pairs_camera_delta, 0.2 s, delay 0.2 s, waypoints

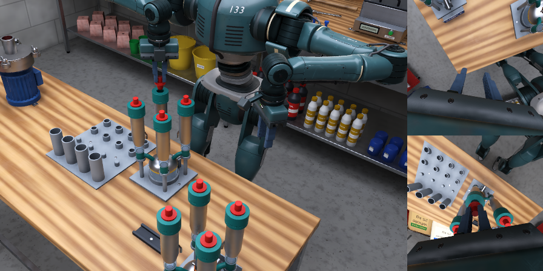R -135 -179 1209, -4 79 61, 99 -4 13, 14. L 165 7 1055, -4 79 61, -27 -60 76, 38. Base. Camera 949, 4 -79 -61

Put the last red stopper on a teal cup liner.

R: position x=-1 y=+16 z=+12 rotation rx=+0.0 ry=+0.4 rz=-0.2 grip=-14 | L: position x=+0 y=+1 z=+1 rotation rx=+0.3 ry=-0.3 rz=-0.1 | base forward=+0 left=+0 turn_left=+0.0
